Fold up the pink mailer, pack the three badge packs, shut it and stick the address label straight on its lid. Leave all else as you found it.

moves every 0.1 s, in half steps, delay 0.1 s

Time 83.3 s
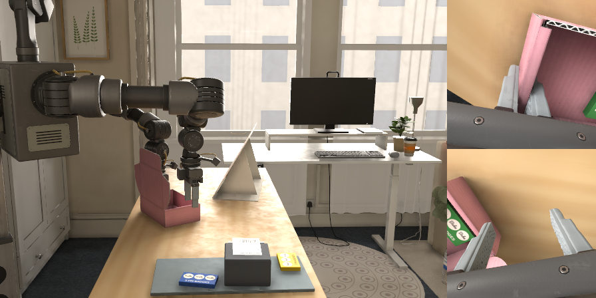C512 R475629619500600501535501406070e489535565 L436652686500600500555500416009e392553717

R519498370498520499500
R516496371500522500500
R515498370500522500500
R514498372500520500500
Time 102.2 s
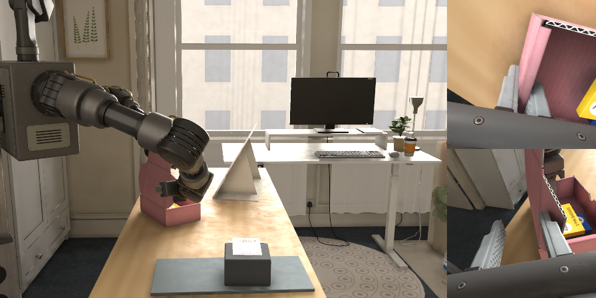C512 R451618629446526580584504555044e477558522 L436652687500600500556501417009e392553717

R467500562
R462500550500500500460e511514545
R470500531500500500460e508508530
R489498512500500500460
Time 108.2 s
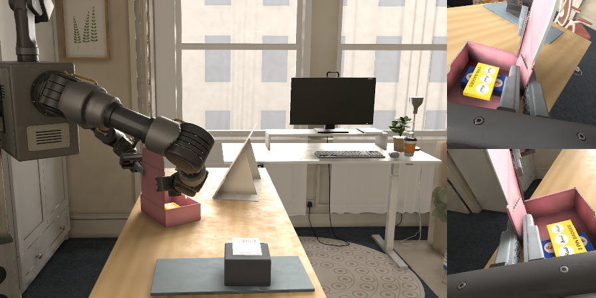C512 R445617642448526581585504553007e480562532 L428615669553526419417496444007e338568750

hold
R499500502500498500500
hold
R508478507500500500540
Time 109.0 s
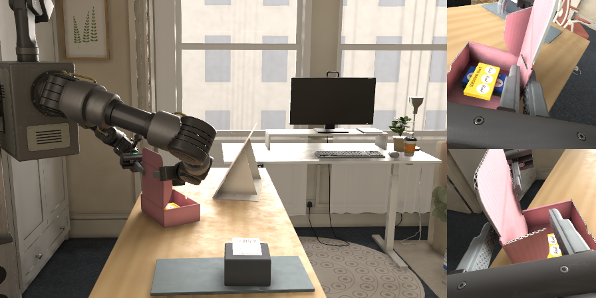C512 R449606645447527580584504554070e482556532 L428615669552526419416496445006e339568750

R462452561468514479500
R445486572459518474500e530444616
R442496577457520471500e526428656
R470498568466514476500e513428641 L502500504498500503500
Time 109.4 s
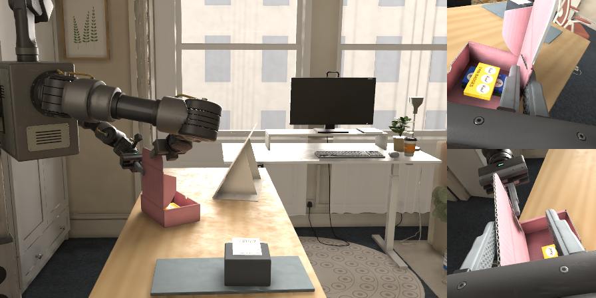C512 R442595657459550576589504546060e487545545 L428615668552526419417496445006e339568749

R512498555483502486500 L508500507492500509500e512496500
R545504542496490495500 L512502507489500515500
R552510534500482500500 L515502506490500517500
R551520536502478501500 L514504504490502517500
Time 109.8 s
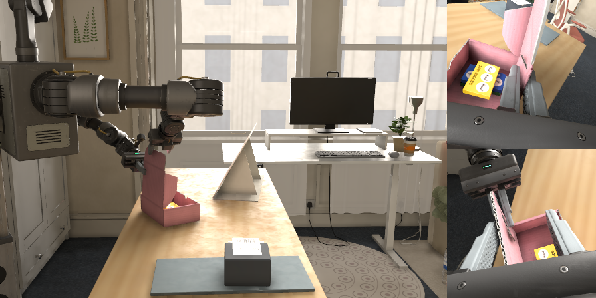C512 R442595669467565568590500543060e489535565 L429615670551525418417489445006e341567749

R548528541501478498500 L510504506488502516500
R547542543499476497500 L511504509485504519500
R547554543499474497500 L515506511482504524500
R546566540499474495500 L521510512479504529500
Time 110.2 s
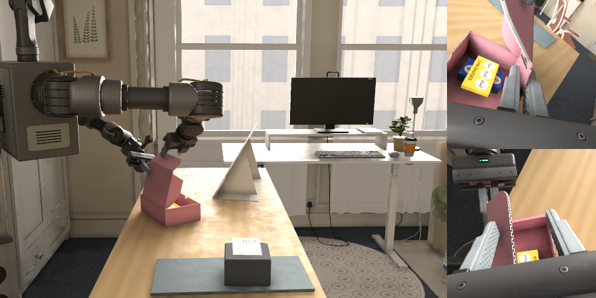C512 R451600676455565561581501558061e488537573 L433616672548525416421471446006e344568748

R538576534497472494500 L529514514477502533500
R526582527497470494500 L531518518473500535500
R512584519497468494500 L530522520472500537500
R504582514497470494500 L527524518472498537500
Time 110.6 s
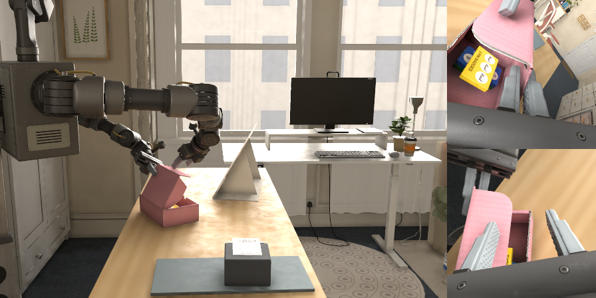C512 R459613684445568550568501573060e484541590 L438619675540523411431444455006e351570744

R501570510497472494500 L523524516475498532500
R500558507499476495500 L519522511478498526500
R499552506500478496500 L517520510479498525500
R498548503502484497500 L516520509482498524500
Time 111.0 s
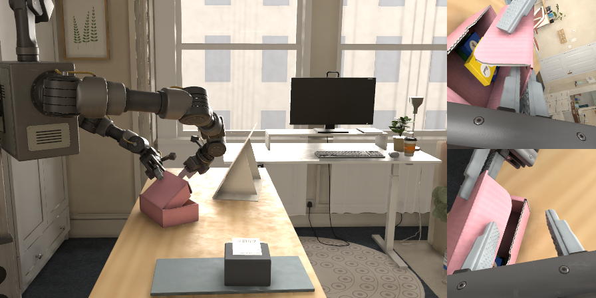C512 R460626686439571536552501585059e476545606 L442625678535517408450420467006e358575738

R499544502 L514518508484498521500
R502536501 L514516508483498518500
R505528503 L512518507483496518500
R504520505 L510514506487496515500
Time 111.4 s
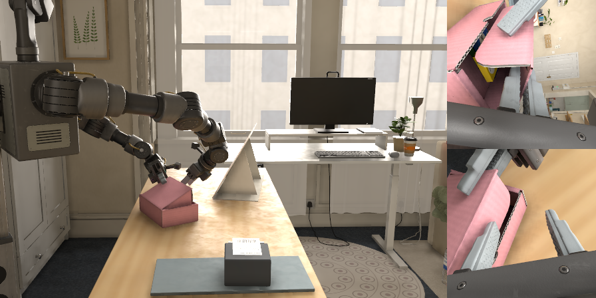C512 R461633688438571532546500589059e471550613 L444630680531512406466409477006e364579732

hold
hold
hold
R510482490500514500500
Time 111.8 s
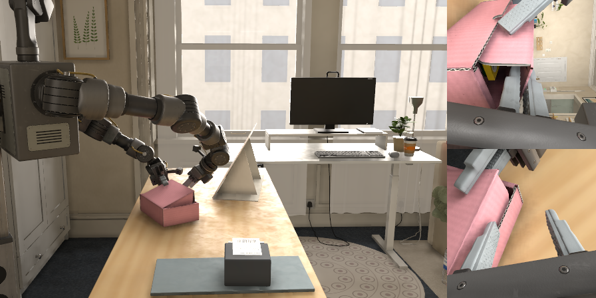C512 R463635688438572532546500589060e469552615 L445631680532509405473405482006e366581729

R525462480497528498500
R527446469494536494500
R520446465493538492500
R503460458490538490500
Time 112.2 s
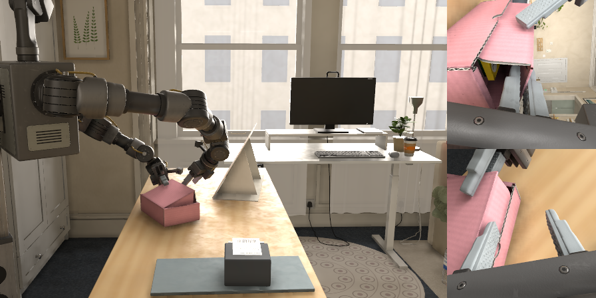C512 R466629685446574540560501580060e477546603 L446631680532509406473405482006e366581729

R491482451488538489500
R486506453490540490500
R490524462492538493500 L500502500498500499514
R494520478497524498500
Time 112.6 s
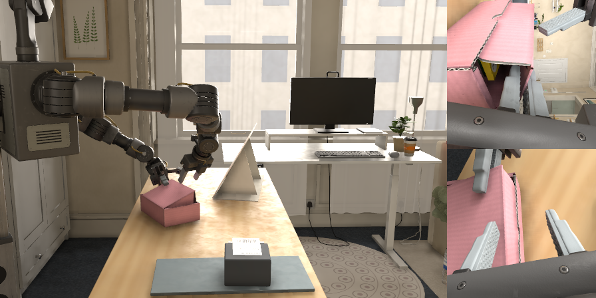C512 R466625676465581547580500560060e485542586 L446631680532509406473405482006e366581729

R500508493
L500498500
R500504500498500499500 L497496505
L490492529
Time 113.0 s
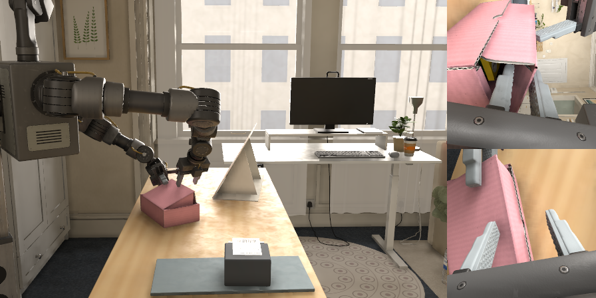C512 R465627673471582549586500551060e486543582 L446632680532508406473405482021e366581729

L481486558
L470486580
R500506500 L465488586499500502500
R502518501 L466474559496494502500
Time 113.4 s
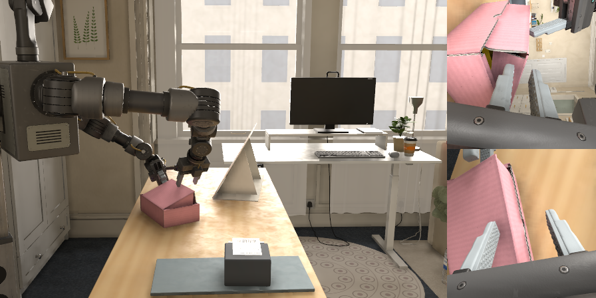C512 R465627673471582549586500551060e486543582 L442629691533508406473405482020e364578733

R504532505 L472458525495484504510
R504538505 L479462504493476505500
R502532504 L485472498492472507500
R503526502 L489480496489470507500
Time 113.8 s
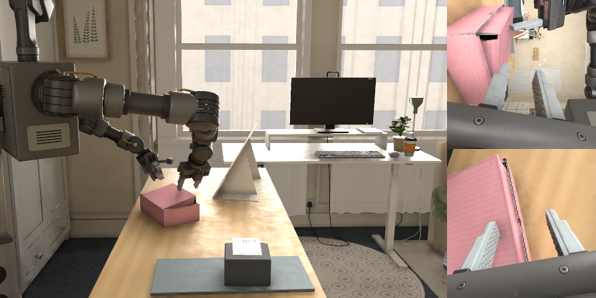C512 R466632674471582549586500551060e485546583 L437623698542507409477404483030e350577741

R502524501 L493482496489468507500
R502522501 L496486495490468506500
R502520501 L496488495492468507500
R502514501 L496488495492468507500
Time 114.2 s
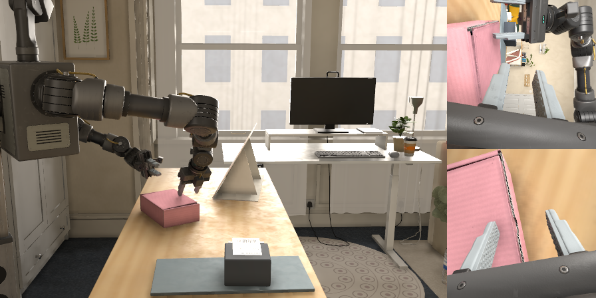C512 R466637674471582549586500551060e484550584 L435619697560503420486402485030e332585742

L494488494489466507500
L495488493489468507500
R499496497500500500460 L497490494489468507500
R492462482503506502460 L498490496490468506500
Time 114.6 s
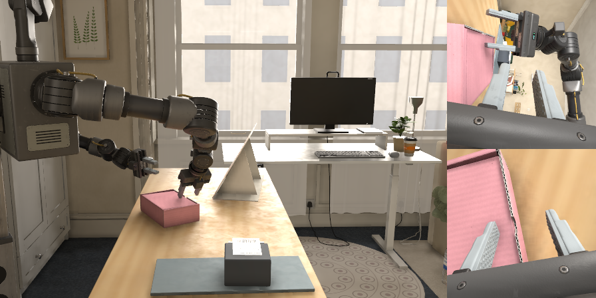C512 R466638674471582549586500551060e484551585 L434617696577503436495401490030e318591739

R486422464509512505460 L496490495490468506500
R484398452511514504461e524452410 L493486492490468506500
R483404453511512504500e517452418 L494486490492470507500
R486440471507508504500 L496492495495482504500
